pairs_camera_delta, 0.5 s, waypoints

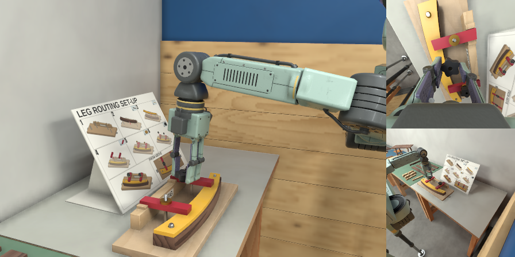R -21 102 816, -9 97 23, -81 -21 54, 39. Base. Camera 424, 2 -97 -23

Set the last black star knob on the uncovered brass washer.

position x=-39 y=+16 z=-31 rotation rx=+0.7 ry=-16.0 rz=-7.9 grip=-9 | base forward=+0 left=+0 turn_left=+0.0
